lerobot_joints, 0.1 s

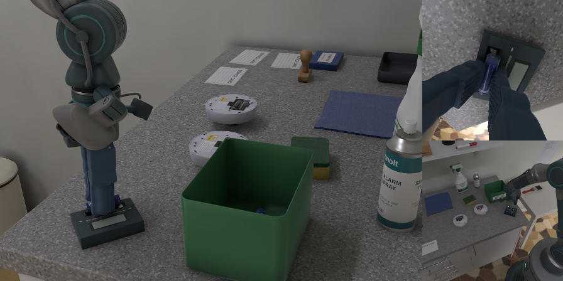R joints 33 23 119 -9 41 152, 392 -263 33, -10 -6 -99, 4 -100 5, 11. Torso joints 176. Camera 306 -896 443, 34 82 -45, 92 -39 -3
{"j1.pos": 32.9, "j2.pos": 22.9, "j3.pos": 119.0, "j4.pos": -8.6, "j5.pos": 41.3, "j6.pos": 151.6, "grip.pos": 13, "t1.pos": 176.3}

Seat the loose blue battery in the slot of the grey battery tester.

{"j1.pos": 32.9, "j2.pos": 23.0, "j3.pos": 118.9, "j4.pos": -8.6, "j5.pos": 41.3, "j6.pos": 151.5, "grip.pos": 29, "t1.pos": 176.3}
